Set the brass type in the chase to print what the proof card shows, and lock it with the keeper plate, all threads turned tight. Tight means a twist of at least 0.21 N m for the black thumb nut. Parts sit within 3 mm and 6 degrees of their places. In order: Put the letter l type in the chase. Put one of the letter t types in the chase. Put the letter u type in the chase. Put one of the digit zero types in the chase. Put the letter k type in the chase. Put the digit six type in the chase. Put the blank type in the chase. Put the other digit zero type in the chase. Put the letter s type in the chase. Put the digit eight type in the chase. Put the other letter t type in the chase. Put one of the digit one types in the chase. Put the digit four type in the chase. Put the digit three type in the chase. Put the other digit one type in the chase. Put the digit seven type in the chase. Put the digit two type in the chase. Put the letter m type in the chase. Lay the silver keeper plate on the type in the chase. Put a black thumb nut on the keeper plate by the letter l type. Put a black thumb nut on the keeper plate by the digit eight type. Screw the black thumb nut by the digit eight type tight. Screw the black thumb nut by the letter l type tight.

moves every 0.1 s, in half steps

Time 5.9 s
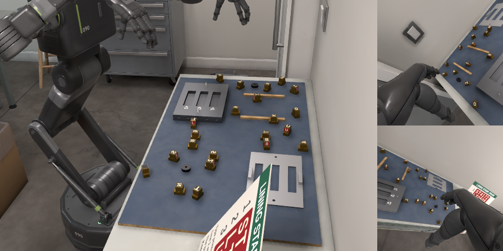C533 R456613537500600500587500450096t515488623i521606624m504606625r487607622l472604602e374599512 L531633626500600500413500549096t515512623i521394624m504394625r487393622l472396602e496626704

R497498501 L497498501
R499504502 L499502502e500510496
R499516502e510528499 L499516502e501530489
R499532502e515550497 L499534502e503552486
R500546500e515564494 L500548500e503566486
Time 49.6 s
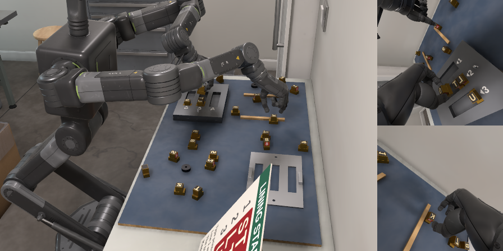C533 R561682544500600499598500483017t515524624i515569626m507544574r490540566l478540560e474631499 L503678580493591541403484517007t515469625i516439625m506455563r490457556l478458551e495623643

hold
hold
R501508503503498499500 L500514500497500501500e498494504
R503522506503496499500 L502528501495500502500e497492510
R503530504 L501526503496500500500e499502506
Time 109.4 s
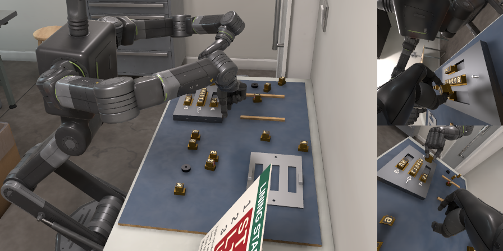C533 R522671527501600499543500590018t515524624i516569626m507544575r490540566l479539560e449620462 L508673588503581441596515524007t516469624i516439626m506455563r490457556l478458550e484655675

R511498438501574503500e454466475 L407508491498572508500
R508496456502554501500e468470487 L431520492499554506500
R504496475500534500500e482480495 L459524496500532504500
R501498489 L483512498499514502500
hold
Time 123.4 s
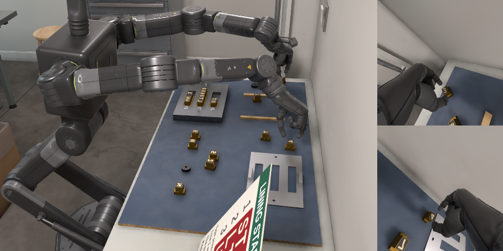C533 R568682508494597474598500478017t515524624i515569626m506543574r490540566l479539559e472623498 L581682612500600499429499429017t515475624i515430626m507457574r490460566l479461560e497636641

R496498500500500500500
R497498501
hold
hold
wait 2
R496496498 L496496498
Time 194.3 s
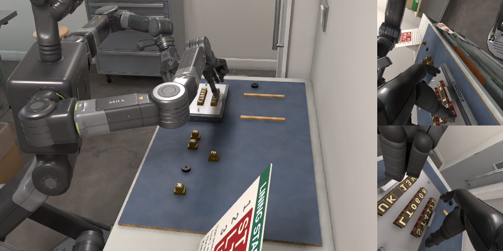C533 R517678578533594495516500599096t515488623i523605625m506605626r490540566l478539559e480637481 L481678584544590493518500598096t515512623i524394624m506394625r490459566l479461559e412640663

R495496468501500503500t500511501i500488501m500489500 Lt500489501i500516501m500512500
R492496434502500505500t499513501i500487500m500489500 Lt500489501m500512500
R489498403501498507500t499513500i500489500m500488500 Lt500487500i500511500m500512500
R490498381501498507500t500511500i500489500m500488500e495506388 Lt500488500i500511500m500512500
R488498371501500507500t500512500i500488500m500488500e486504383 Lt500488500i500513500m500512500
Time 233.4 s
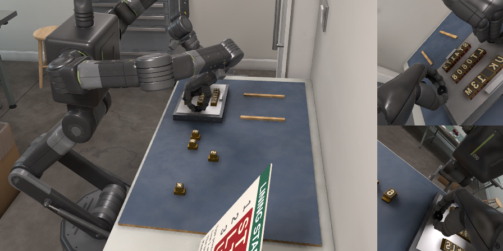C533 R499685557500600499403500524019t514529624i524562625m506564625r490540562l479539556e470625506 L507685603500600500413500549018t517470624i524438624m506436625r490460562l479461556e479601685

R497496501501582498500t503520494i499490497m499490497r500500497l500500498 L497498501498584499500t499479493i499509498m500511496r500500497l501499498
R497496501503572499500t503518495i498491497m500491497r500500497l500500498e470498447 L500498500500574500500t499480493r500500497l500500498e481496526
R497496501503564499500t503515496i498493498m500493498l500500498 L500496500500564500500t498481494i499508498l500500498e492508519
R498496499500558500500t502514496i499494498m500495498r500501497l500501498 L500496500498558499500t498483494i499506498m500510496r500499497l500500498e504542530
R498498499500556500500t502512497i499495499l500501498 L501498498498556499500t498485495i499505498m500508497l500499498e516574538
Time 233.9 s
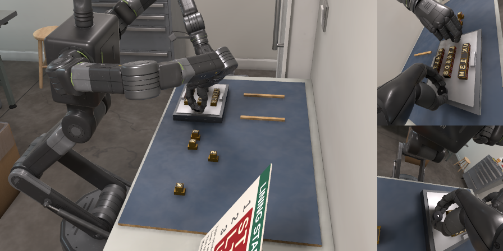C533 R498685557500600500435500576020t515529624i524563625m506564625r490540558l479540553e462624493 L507685604500600500457500590018t516471624i524439625m506436625r490459558l479460553e475605694

R498498499500560500500t502510497m500495498 L500498500498562499500t497487496i499503499m500506498e522596535
R498496499501568498500i499495499r499501499l500501499 L500498500500570500500t497489497i499502500r499499499l500499499e527604522
R498498499501572498500t502509498m500496499l500501499e475494471 L501496498500574500500m500505499l500499499e529598505
R498498499501584498500i499496499r499502499e449472461 L501498498500584500500m500505498r499499499e536588481
R499498497501600498500t502511497i499495498m500496498 L501498498500602500500t497489497i500502499r500499499
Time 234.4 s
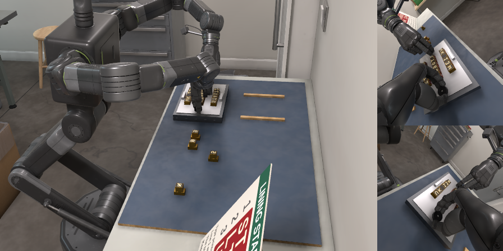C533 R498685557500600499499501600020t515528624i524563626m507564625r490542556l478541551e450619482 L507685604500600500524500597019t516471624i524438625m507436625r490458556l478458551e482629697

R499498497503602499500e444428486 L501498498498604499500t496491497i500501499m500504498
R498498499503592499500t501510497 L499498497497594501500t496492498m500504499r500499499
R499498502500584500500t501512497i499493498m499494498 L499496497500586500500t496490497i499502499e536510429
R500496500500566500500t502516495i498491497m499492497 L499496497500568500500t496487496i499504499m500506498r500499500
R498496499500548500500t502519494m499491497e490422561 L497498496503548499500t496485496i499505499m499507497
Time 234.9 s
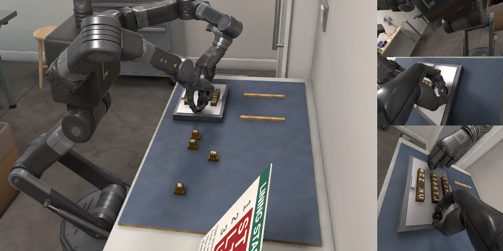C533 R498685558500600500566500575019t515529624i524563625m506564625r490543556l478541551e441594490 L507685604500600499584501554019t516471624i524437625m507436626r490457556l478458551e492636682

R496496498500536500500m500492497e494466528 L497498496503536499500i499506499m499508497
R497496496500534500500t502518495e497486514 L498496495503534499500
R499498497500534500500e501494507 L498496495501536498500t497486496i499505499
R498498499500534500500e503512490 L498496495501536498500t497488497i499504499m500507498e510488465
R498498499500540500500t502516496e509530475 L498498495501538498500t497490497i499503499m500506498
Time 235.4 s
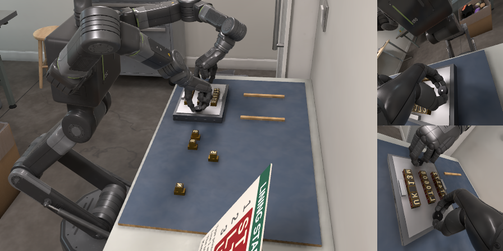C533 R498685558499600500586501551019t515530624i523563625m506564625r490543556l478541551e440590493 L507684604500600499597500525019t515471624i524438625m506435626r490457556l478458551e495635673

R498498499500562500500t502514496i499492498m499492497e523552469 L497498494501560498500t496491497m500505498
R499498497501586498500t502513496m499493497e542556486 L497498494501586498500t497493498i500502499m500504498e514490428
R499496497501602498500t502512496i499493498 L497498494501604498500t497493498e509456416
R499496497500610500500t501512497m500494498 L497496494501612498500t497491498e500430416
R498496499498598499500 L496496495503598499500t497488497i499505499m500506498e493436433
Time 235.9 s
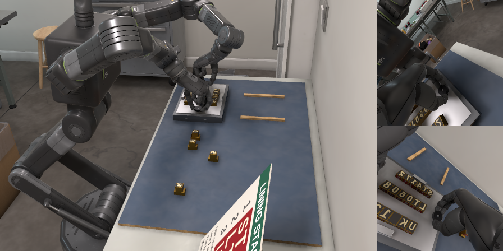C533 R499685558500600501596501471020t516529624i524563625m506564625r490543556l478541551e451597497 L507685604500600499584500446020t515471624i525436625m507435625r490457556l478458551e496626657

R496496498498574499500t501513496 L495496497503574499500t497487496i498507498m500507498e492452452
R496496498498546499500 L495496497503546499500
Rt501512497 L495496497501520498500t497489497
R496496498500504500500 L495496497501506498500i499506499
hold
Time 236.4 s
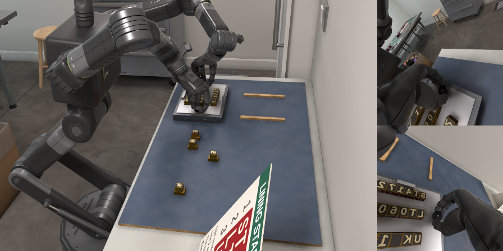C533 R499685558500600500584500446020t515529624i524563625m506564625r490543556l478541551e456595507 L507685604499600499566500425020t515471624i524436625m507435626r490457556l478458551e495620652

Rt501511497i499494499 Lt497491497i499505499m499505498
Rt500505499i500497499m500498499 Lt499496499i499502499m500502499
Rt500499500i500500499m500501500 Lt500501500i500500499m501500500
Ri500501500 Li500499500m500499500
Rt500498500i499502500m500502500 Lt500502500i500498500m500498500
Rt500498500i500502500m500502500 Lt499502500i500498500m500498500
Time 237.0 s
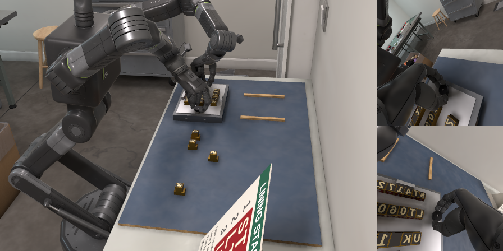C533 R498684558500600500584500446024t515527624i524565625m506566625r490543556l478541551e456595507 L507684603499600499566500425024t515473624i524434626m507433626r490457556l478458551e495620651

Rt500496500i500504500m500504500 L498498499t499504500i500497500m500496500
Ri500505500m500504500r500500503l500499501 Lt500504500i499495500m500495500r500502503l500501504
Rr500499504l501498505 Lt500503500m499497499r500503504l500501503
Rr500498507l500499504 Li499498500r500502507l501502506
Rr500499504l500499503 Ll500501503
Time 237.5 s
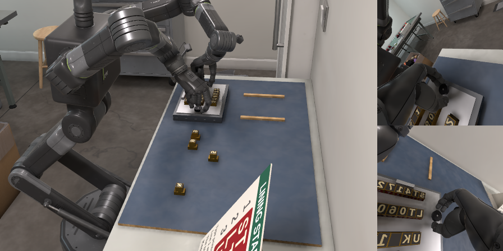C533 R498684557500600500584500446032t515523624i524571625m506570625r490541562l478540555e456595507 L507684603500600499566500425033t515477624i523429626m506429625r490460562l478460556e495620651

R497498501500484500500r500501503l500500502 L497498501500484500500r500500504l500500503
R498498499500460500500r500500502 L497498501500460500500r500500502l500500502
R498498499500430500500l501500502 L499498502500430500500r500500502l501501502e500506530
R498498499500404500500r500500502 L500498500500404500500r500500502l501501502
R497498501500398500500r500500502l500500502e447528414 L500496500500398500500e495502556
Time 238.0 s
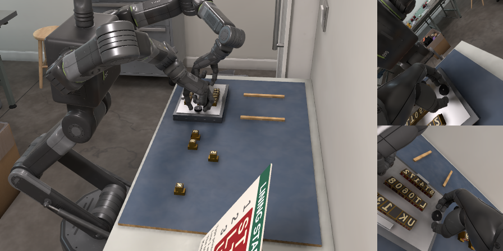C533 R498685557500600500600500500033t515523624i524571625m506570625r490541565l479540558e450599494 L507685603500600500596500473033t515477624i523429625m506429625r490460566l479461559e495622657

R497498501500406500500l500500502e451518435 L499496502500406500500
R497498501500416500500r500499501e460498465 L498496504500416500500
R497496501503428499500 L498498504499428502500
R499496502503438499500 L498498504499440502500
R502498501501446498500e495526477 L499498502498446499500
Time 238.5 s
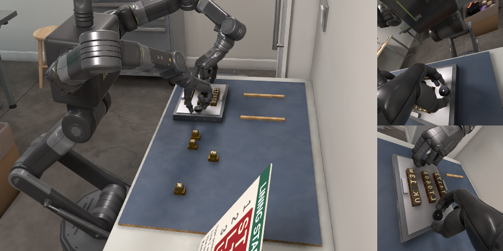C533 R498685557500600500578500563033t515523624i524571625m506570625r490540566l478539559e440600484 L507684603499600500592500539033t515477624i523429625m506429625r490460566l479461559e493622672

R502498501501446498500e502560462 L499498502498446499500e485510553
R500498500500440500500e509590455 L497498501500442500500
R498498499500434500500e517606464 L497498501500436500500
R498498499500430500500e522604476 L497496501500432500500
R497498501500420500500e536604497 L499498502500422500500
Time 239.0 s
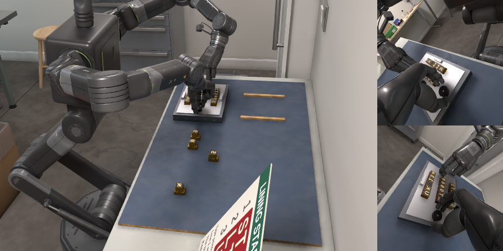C533 R499685557500600500531500595033t515523624i524571625m506570625r490540566l478539559e443622476 L507684603500600500555500584033t515477624i523429625m506429625r490460566l479461559e487621686

R497498501500402500500 L499498502500404500500
R497498501501396498500 L499496502498396499500e450438541
R498498504501404498500 L496498503498404499500
R499498502500412500500 L496498500501414498500
R500498500500430500500 L496498498500432500500e463388443
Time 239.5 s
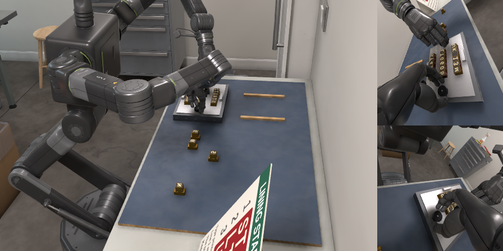C533 R498684558500600501448499586033t515523624i524571625m506570625r490540566l478539559e457635485 L507685603500600500474500597033t515477624i523429625m506429625r490460566l479461559e476603691

R498498499498450499500 L498496499500450500500e471414445
R498498499498462499500 L500496500500460500500e483456468
R499498502498464499500 L497498501500464500500e493480483
R499498502498464499500 L497498501500464500500e498492492
R499498502498464499500e520490529 L498498499500464500500e504504500
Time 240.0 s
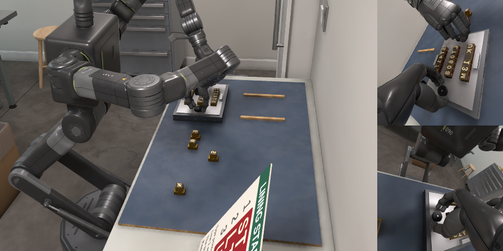C533 R498685557500600501421500562033t515523624i524571625m506570625r490540566l478539559e464636493 L507685604499600500442500581033t515477624i523429625m506429625r490460566l479461559e471590683

R498500499498452499500 L498498499500452500500e516530516
R498498499498434499500e530490550 L498498499500432500500e532552517
R499500502500418500500e534490559 L500498500501416498500e539542491
R499498502500404500500e531462569 L500498500501402498500e544526453
R497496501498396499500t500502500i500498500m500498500e522430573 L499496497500394500500t500498500i500503500m500502500
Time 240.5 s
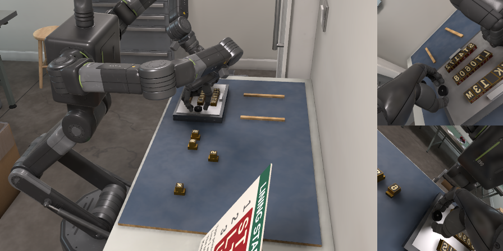C533 R499685558500600501400500495033t515523624i524571625m506570625r490540566l478539559e471631506 L507685604500600499403500523033t515477624i523429625m506429625r490460566l479461559e479599682

R496496498498410499500t500505500i500495500m500495500e512442557 L496498498500408500500t500495500i500505500m500504500
R496496498500430500500 L495498497501430498500i500505500m500504500
R498500499500462500500t500505500i500495500m500495500 L495500497502460501500t500496500i500505500m500505500
Rt500503500i500499500m500499500 L498498499502486501500t500499500i500501500m500502500
R497498501500518500500t500512497i499495499m500496498r500500498l501500499 L497498501502518501500t501494499i500504499m500503499r500500499l500500499
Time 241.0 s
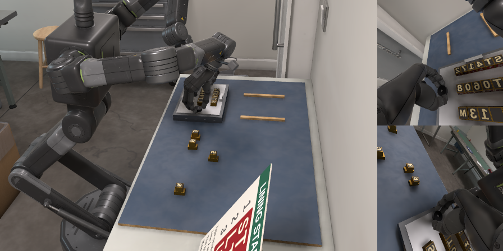C533 R499685557500600500410500456023t516527625i524565625m506565625r490540566l478539559e473624514 L507684603500600500402500482023t515472624i523435626m506433625r490460566l479461559e483597667

R497498501500546500500t501521493i499491497m500492496r500500497l501500497e494500485 L497498501500546500500t502483495i499508497m500508497r500500497l500500498
R497498501500578500500t502522492m500491496 L497500501500576500500t503472489i498514495m499513494l501500497
R496498500500598500500t503522493i499491497r500500497e481506451 L497498501500598500500t501475490i498512496r500500497e475526596
R496498498500600500500t503521493r500500497l501500498 L499498502498600499500i499512496m499512495r500500497l501499497
R496496498500590500500l501501498e471500444 L499498502498590499500t499476491e470510563
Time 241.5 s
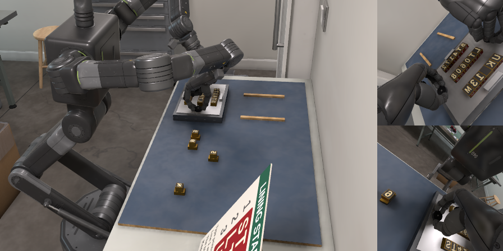C533 R499685558501600499404501528020t514529624i524564625m506564624r490540561l479540556e469625505 L506685603499600500415500553017t518469623i524437624m505435624r490460562l479461556e478602686

R496498498502582501500t503520493i498492497r500500497l501501498 L500498500500580500500t499477492i499511497m500511496r500500497l500500498
R496498498502572501500t503519494m499493498l500500498e469496449 L500496500500570500500t498479492i498510497r500500497l500500498e482494520
R496496500502562501500t504518494i499493498r500501497l500500498 L503498499498562499500t498481494i498508498m501509497l500500498e496518525
R497496501500560500500 L503498499496558498500t497483494i499507498m501508497r500499497l500499498e509554534
R497498501500560500500m500493497r500501498l500501498 L503498499498558499500t497484495i499506498m500507498l500499498e517580539
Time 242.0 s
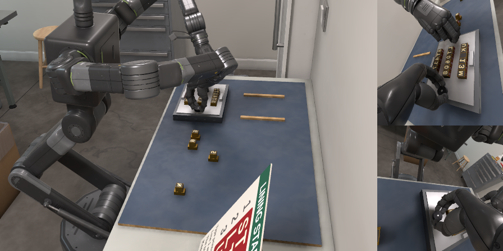C533 R499685557500600499437501578020t515529624i524564625m506564624r490541558l479540553e461623493 L507685604500600500460500592018t517470624i524438625m506436624r490459558l479460552e476606695

R497498501503564499500 L501498498498564499500t497486495i499505498m500505498e523600533
R496498500503570499500 L501498498498570499500t496487496i499504499r499499499l500499499e527602517
R496496500500576500500t502517495m500495498r500501499l500501499 L501496498497576501500t496488496i499503499e531598497
R496498500500590500500 L501496498499590502500t496485496i499504499r499499499e540586472
R497498501501604498500e439444469 L501498498500602500500t496485495r500498499
